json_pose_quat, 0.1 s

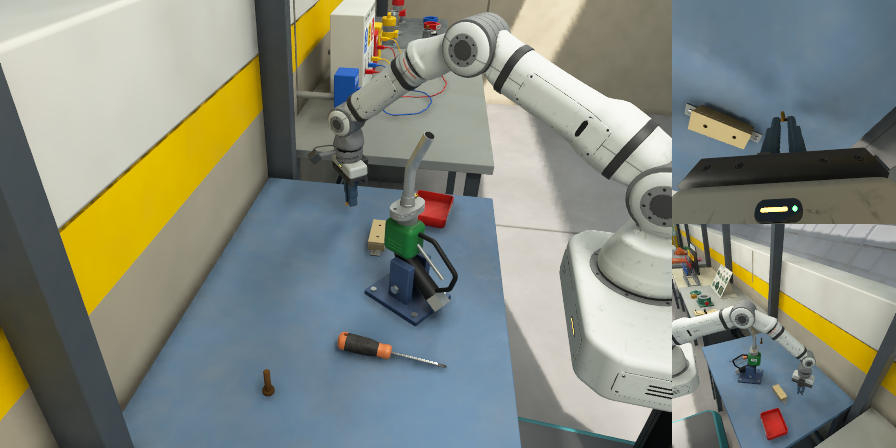R 646 -314 58, -5 -5 -100, 62 -78 1, 10. Base. Camera 383 816 744, 22 -81 -55, -97 -26 0
{"arm": {"position": [0.646, -0.314, 0.058], "rotation": [0.016, 0.943, 0.330, -0.034], "gripper": 0.010}, "base": [0.000, 0.000, 0.000]}

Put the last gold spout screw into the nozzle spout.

{"arm": {"position": [0.629, -0.272, 0.092], "rotation": [0.045, 0.930, 0.349, -0.109], "gripper": 0.007}}
